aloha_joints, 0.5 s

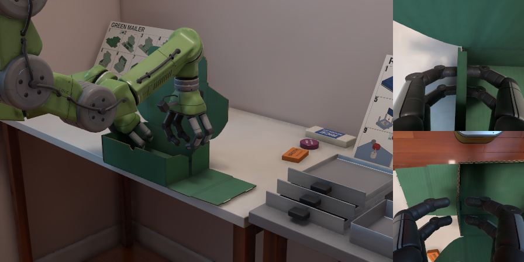R joints -2 0 49 63 123 144 33, 529 -182 871, 1 0 -100, -2 100 0, 22, tips 18 -20 130, 18 18 130, -18 18 130, -18 -19 130. L joints -21 -8 35 72 141 83 -90, 579 72 796, 53 6 -85, 4 -100 -4, 5, tips 20 15 129, 18 -6 128, -18 -6 128, -18 15 126. Torso joints 710. Base. Camera -405 -1138 1373, 67 66 -33, 70 -71 -1
[-0.365, -0.144, 0.613, 1.262, 2.462, 1.456, -1.567, 0.04, 0.020, 0.015, 0.129, 0.018, -0.006, 0.128, -0.018, -0.006, 0.128, -0.018, 0.015, 0.126, -0.033, -0.001, 0.849, 1.099, 2.143, 2.521, 0.583, 0.18, 0.018, -0.020, 0.130, 0.018, 0.018, 0.130, -0.018, 0.018, 0.130, -0.018, -0.019, 0.130, 0.710, 0.000, 0.000, 0.000]

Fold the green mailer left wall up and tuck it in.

[-0.322, -0.206, 0.623, 1.312, 2.448, 1.431, -1.586, 0.00, 0.019, -0.002, 0.117, 0.018, 0.016, 0.109, -0.018, 0.017, 0.109, -0.018, -0.002, 0.115, 0.018, -0.122, 1.012, 1.073, 2.103, 2.570, 0.232, 0.23, 0.018, -0.022, 0.131, 0.018, 0.023, 0.131, -0.018, 0.022, 0.131, -0.018, -0.022, 0.130, 0.710, 0.000, 0.000, 0.000]
